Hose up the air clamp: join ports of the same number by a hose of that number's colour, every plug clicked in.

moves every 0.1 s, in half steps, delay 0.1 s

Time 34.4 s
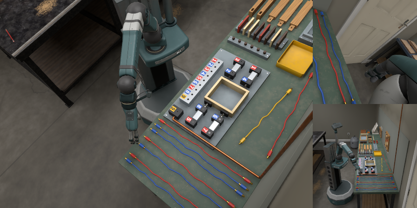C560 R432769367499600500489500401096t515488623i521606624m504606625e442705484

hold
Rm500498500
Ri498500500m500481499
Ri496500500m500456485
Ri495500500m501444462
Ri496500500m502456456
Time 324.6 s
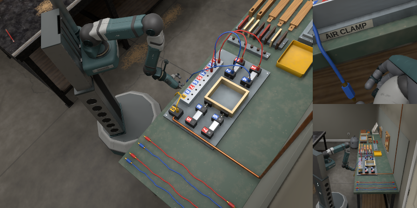C560 R486838473562561549538531413015t517526606i517568608m506543575e459714469

R534510512
R524508512500496500500
R515502509
hold
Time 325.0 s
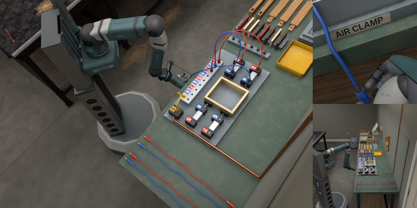C560 R493840476562560551541531414015t517526606i517568608m506543575e460715472

hold
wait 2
R498500500t500505500i500495500
hold
hold
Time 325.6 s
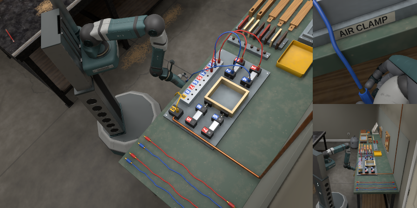C560 R493840476562560551541531414012t517528607i517566608m506543575e460715472

Ri500495500
Rt500501500i500495500
Rt500502500
Rt500503500i500495500
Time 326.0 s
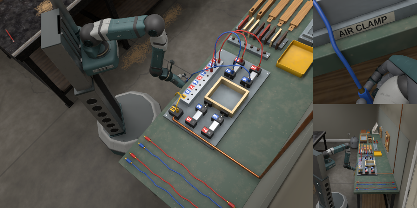C560 R493840476562560551541531414006t517531607i518560608m506543575e460715472

Rt500499499i500499499
Rt501501498i501497498m500500499
Rt501503498i501496497m500500497
Rt501505498i501495498
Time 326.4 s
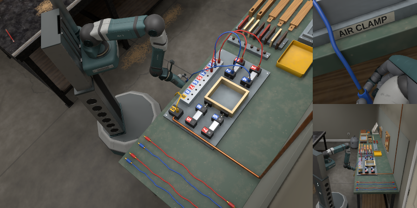C560 R493840476562560551541531414005t517531606i518559608m507543574e460715472

Rm500500497
Rt500505499i501494498m500500497
Rm500500497
R500500498i501493497m500500497
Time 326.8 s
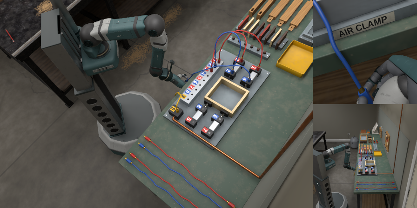C560 R493840476562560551541531414003t518533606i519558608m507543570e460715472

hold
Rm500500497
Rt500503499i501494497m500500497
Rt500501499i501496497m500500497
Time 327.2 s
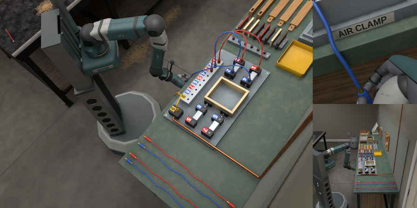C560 R493840476562560551541531414003t518533606i518558608m507543568e460715472

Ri501497498m500501498
Rt500503498i501494496m500501500
Rt501507497i502491495
R495490503499498504500t501509496i502489493m500501500
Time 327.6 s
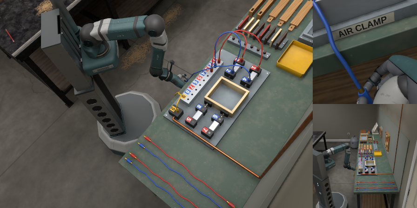C560 R493840476562560551541531414003t517534606i518558608m507544565e460715472

R485470514496494509500i502488493m500501499
R478442521494488513500m500501498
R478418522491484517500m500500498
R485402518488484512500t502511495i503487492
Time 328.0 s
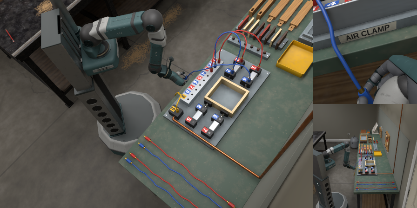C560 R490834478556565552543531415003t518534606i518558608m507545564e458706473

R497396508487484504500t502513494i504485491
R508394499484484497500t502516492i504483489
R513392494483484493500t502518491i504481488
R518394491483488491500t503520489i505480485
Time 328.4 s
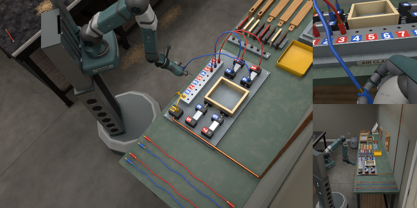C560 R489811479546572551552524418002t518534606i518557608m507545563e446681475

R525398486486490489500t503521488i505479484
R536408478487494483500
R550422468488498476500
R564448459491504470500
